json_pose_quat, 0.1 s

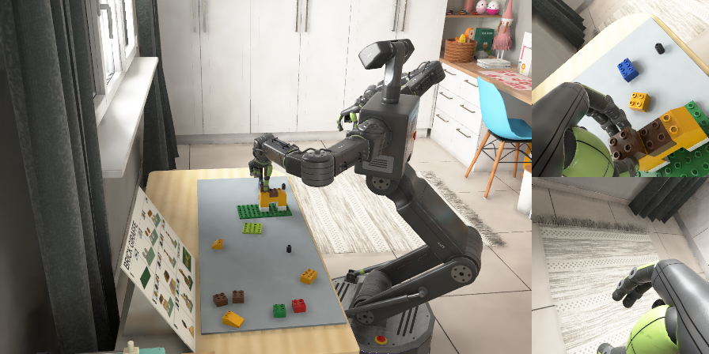R 300 -556 90, 0 2 -100, 97 -24 0, 50, tips 15 14 124, 24 79 125, 6 79 126, -10 40 66, -21 39 60. L 390 256 113, -1 0 -100, -53 85 0, 26, tips 15 -26 124, 23 -66 125, 6 -66 125, -10 -43 56, -22 -42 51. Base. Camera -280 1856 911, 35 -84 -40, -92 -39 1
{"right": {"position": [0.300, -0.556, 0.090], "rotation": [0.008, -0.788, -0.615, -0.007], "gripper": 0.050, "thumb": [0.015, 0.014, 0.124], "index": [0.024, 0.079, 0.125], "middle": [0.006, 0.079, 0.126], "ring": [-0.010, 0.040, 0.066], "little": [-0.021, 0.039, 0.060]}, "left": {"position": [0.390, 0.256, 0.113], "rotation": [0.003, 0.275, -0.962, -0.002], "gripper": 0.026, "thumb": [0.015, -0.026, 0.124], "index": [0.023, -0.066, 0.125], "middle": [0.006, -0.066, 0.125], "ring": [-0.010, -0.043, 0.056], "little": [-0.022, -0.042, 0.051]}, "base": [0.000, 0.000, 0.000]}

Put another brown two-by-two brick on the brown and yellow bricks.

{"right": {"gripper": 0.049, "thumb": [0.015, 0.015, 0.124]}, "left": {"position": [0.393, 0.258, 0.113], "gripper": 0.011, "thumb": [0.017, -0.053, 0.115], "index": [0.022, -0.053, 0.121], "middle": [0.005, -0.053, 0.120], "little": [-0.021, -0.041, 0.051]}}
